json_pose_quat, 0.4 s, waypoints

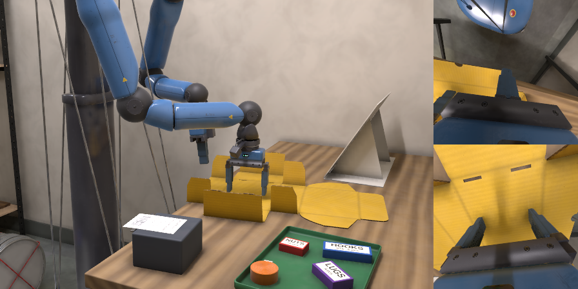R 426 21 28, 0 0 -100, -99 -13 0, 94. L 223 153 59, 12 1 -99, -14 99 0, 0. Base. Camera 851 -1165 454, -39 89 -23, 91 41 1
{"right": {"position": [0.426, 0.021, 0.028], "rotation": [0.000, -0.753, 0.658, 0.000], "gripper": 0.094}, "left": {"position": [0.223, 0.153, 0.059], "rotation": [0.062, -0.069, 0.996, 0.002], "gripper": 0.000}, "base": [0.000, 0.000, 0.000]}

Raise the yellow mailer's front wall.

{"right": {"position": [0.426, 0.021, 0.027], "rotation": [-0.002, -0.754, 0.657, 0.000]}, "left": {"position": [0.223, 0.153, 0.057], "rotation": [0.061, -0.069, 0.996, 0.002]}, "base": [0.000, 0.000, 0.001]}
